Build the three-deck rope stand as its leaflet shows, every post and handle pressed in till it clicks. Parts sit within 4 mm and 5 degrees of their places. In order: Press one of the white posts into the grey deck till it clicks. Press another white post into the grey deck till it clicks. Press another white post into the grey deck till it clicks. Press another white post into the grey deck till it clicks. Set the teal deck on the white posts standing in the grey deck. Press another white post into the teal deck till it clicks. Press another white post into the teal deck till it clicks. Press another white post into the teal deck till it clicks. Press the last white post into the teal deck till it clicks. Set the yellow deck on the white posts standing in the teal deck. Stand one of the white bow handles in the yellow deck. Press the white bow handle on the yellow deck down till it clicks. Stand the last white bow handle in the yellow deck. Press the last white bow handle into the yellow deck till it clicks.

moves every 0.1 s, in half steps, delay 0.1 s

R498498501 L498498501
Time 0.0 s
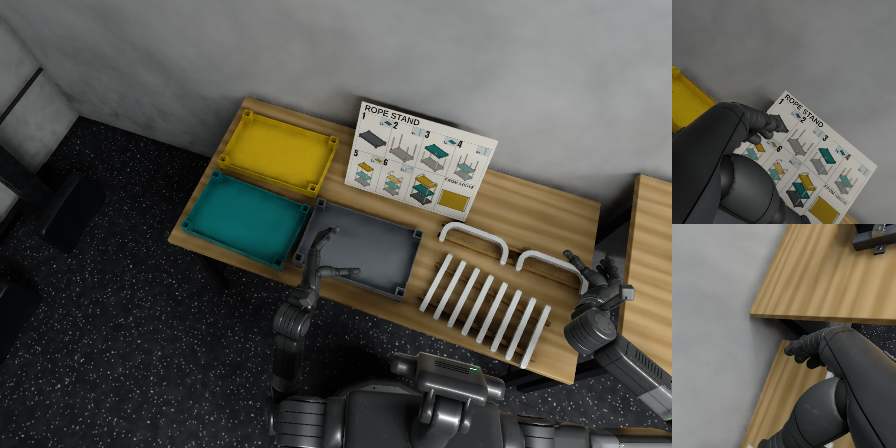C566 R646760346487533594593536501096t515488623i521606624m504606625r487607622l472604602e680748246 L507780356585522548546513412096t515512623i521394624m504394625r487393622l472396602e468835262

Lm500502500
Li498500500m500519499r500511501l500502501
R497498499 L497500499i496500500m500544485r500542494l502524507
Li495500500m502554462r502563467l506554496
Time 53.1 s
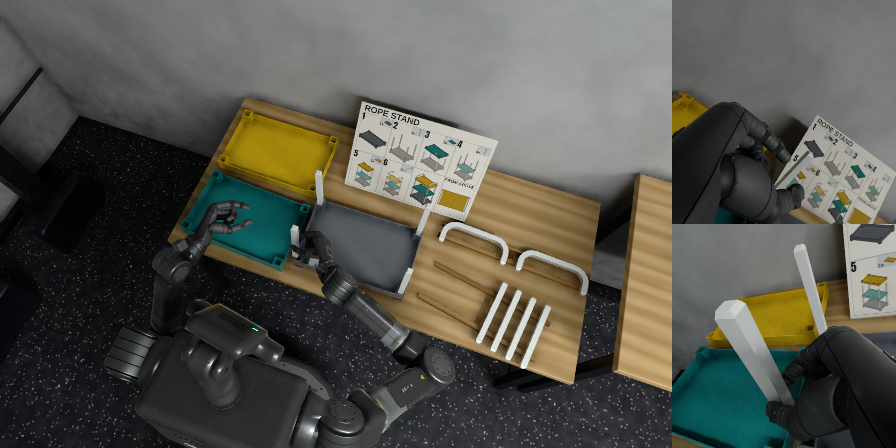C566 R472816375422555528534501594003t515534625i515560626m507545563r490542556l478542551e559805286 L442780380594522525522513403013t515473624i515434626m506456575r490460566l478461560e381835299

R499512498501496491500
R499516498502496493500
R497520499501498496500
R499526498
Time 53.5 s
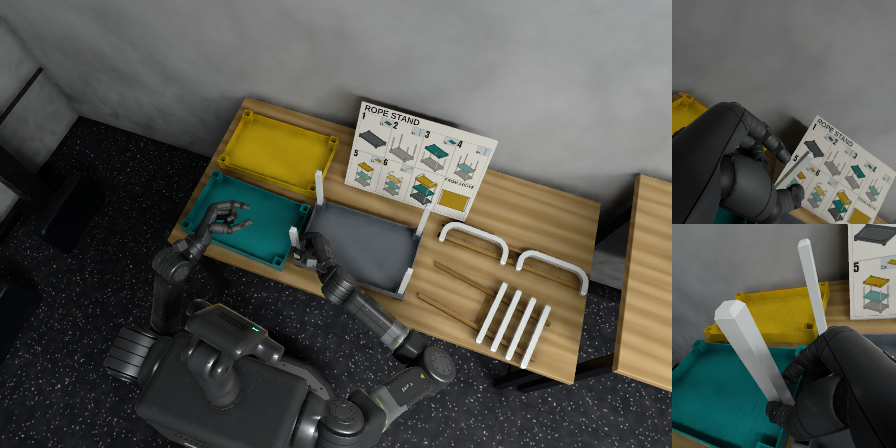C566 R472819375424559526532498595003t515534625i515560626m507545563r490542556l478542551e559804287 L442780380594522525522513403013t515473624i515434626m506456575r490460566l478461560e381835299

R499526498
R499520498
R499510496
R499502498
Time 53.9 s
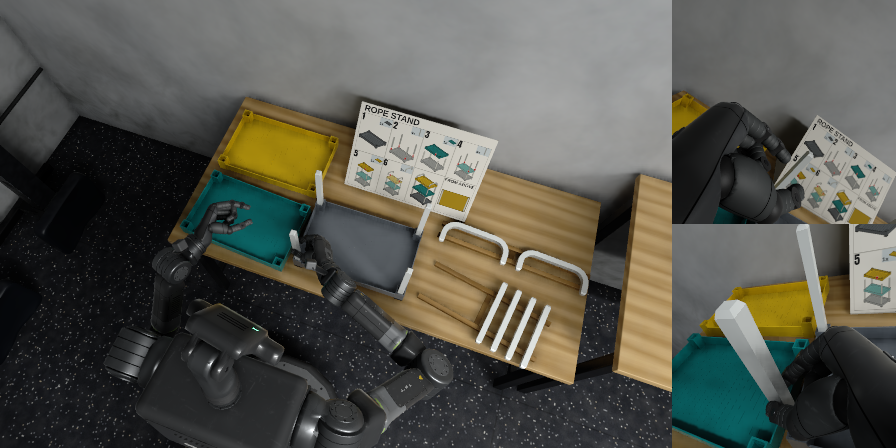C566 R472824375424560526531498595003t515534625i515560626m507545563r490542556l478542551e558806285 L442780380594522525522513403013t515473624i515434626m506456575r490460566l478461560e381835299

hold
hold
hold
R502512495497500499500t502521492i504478491m500499501r500500501l501499501
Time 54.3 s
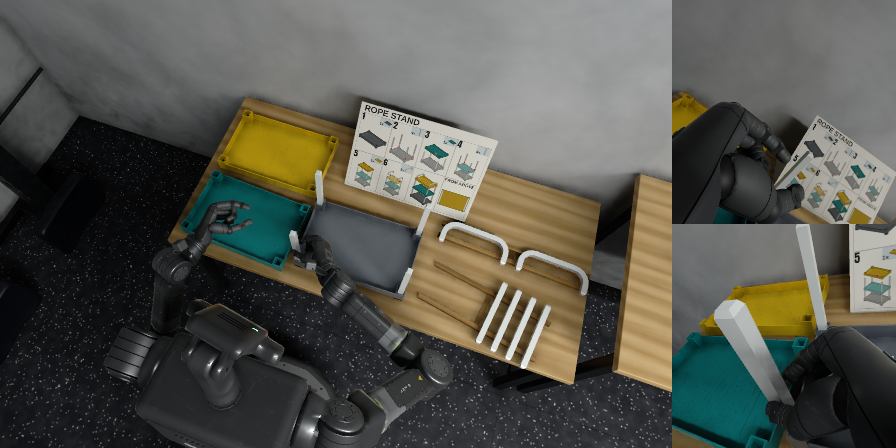C566 R472825375424560526531498595003t516534625i515560626m507545563r490542556l478542551e558807285 L442780380594522525522513403013t515473624i515434626m506456575r490460566l478461560e381835299

R506526492495500498500t504533483i507466482m500499502
R507540491492502496500t504539479i508462477m500500501
R507550489t503538479i508462477
R505552490490502497500m500500499r500501499l500501499
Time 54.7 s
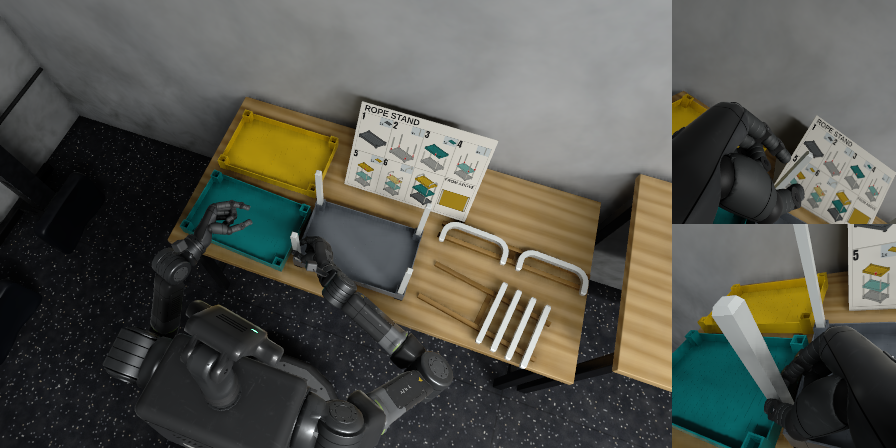C566 R473826374424560526531499595001t519537624i517560625m507545564r490542557l479541552e558807284 L442780379594522525522513403013t515473624i515434626m506456575r490460566l478461560e381835299

R506544492t500536480i507460477
R501524497495502498500
R499508503499500498500
R499506503
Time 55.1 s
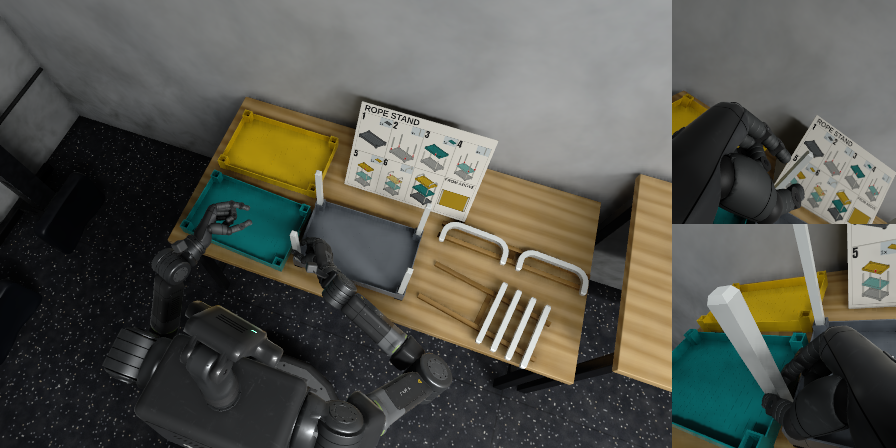C566 R473827374424560526532498595000t523539623i517562626m507545563r490543556l478542551e558808283 L442780379594522525522513403013t515473624i515434626m506456575r490460566l478461560e381835298

hold
R500508500
hold
hold
R499504503t499519492i503477491e501496504 L496504508501500502500
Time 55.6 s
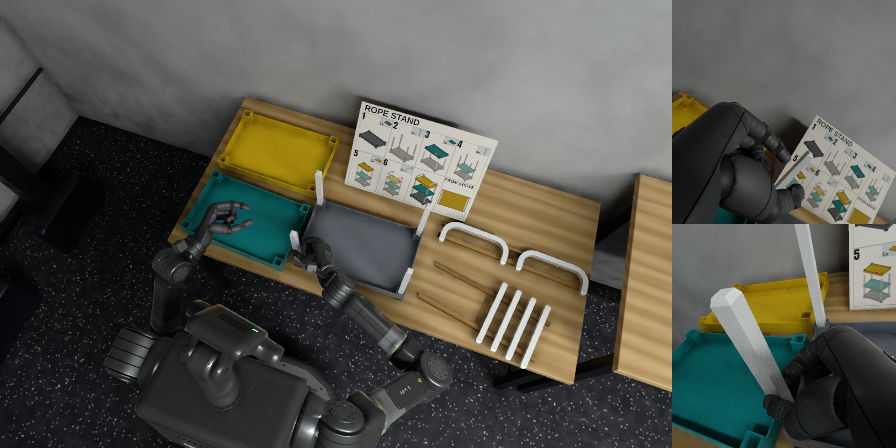C566 R472827374424560526531498595000t521538623i516562626m507545563r490543556l478542551e558808284 L442780379594522525522513403013t515473624i515434626m506456575r490460566l478461560e381835299

R499500503500500500500t501500500i500499500e502496506 L493510517502500506500
R499500503t501499500i501501500 L488520532506498511500
Ri500502500 L483528547510498516500
Rt500500499i500502500 L478534557511498519500
